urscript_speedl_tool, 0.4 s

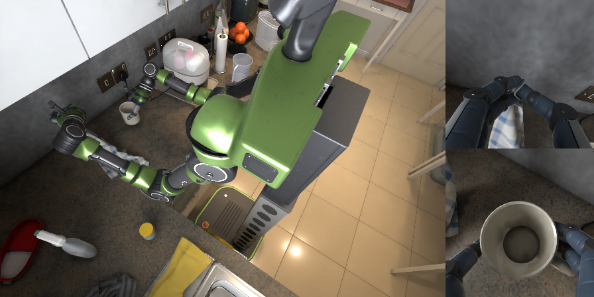R -396 889 773, -63 77 -13, -20 1 98, 75, tips 0 -47 145, 12 46 146, -12 46 146. L -571 708 580, -76 42 49, 48 -16 86, 0, tips 0 4 145, 12 -6 147, -12 -4 146. Base. Camera 1903, 7 84 54, 100 -9 0

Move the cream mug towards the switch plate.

speedl(in_tool([0.032, 0.039, 0.051, 0.01, 0.00, -0.02]), a=5) # right
rq_move(133) # right
set_thumb([0.000, 0.000, 0.000]) # right
set_index([0.000, 0.000, 0.000]) # right
set_middle([0.000, 0.000, 0.000]) # right
speedl(in_tool([0.000, 0.000, 0.001, 0.00, 0.00, 0.00]), a=5) # left
rq_move(255) # left
set_thumb([0.000, 0.000, 0.000]) # left
set_index([0.000, 0.000, 0.000]) # left
set_middle([0.000, 0.000, 0.000]) # left
set_base([0.000, 0.000, 0.000])
